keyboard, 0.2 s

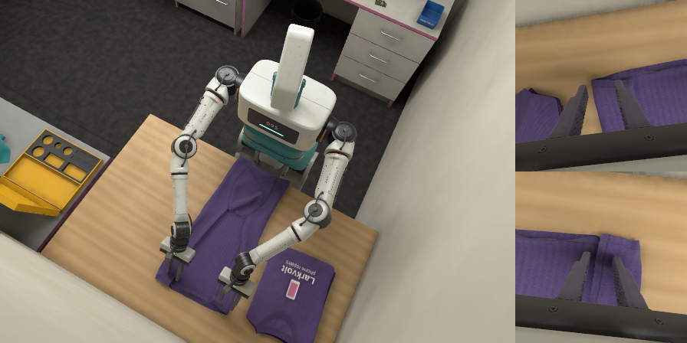R -212 1633 268, -17 86 -48, -88 9 47, 36. L 6 1584 153, -23 88 -42, -88 0 47, 44. Base. Camera 2456, 7 91 41, 100 -8 0

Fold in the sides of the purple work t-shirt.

R> x5
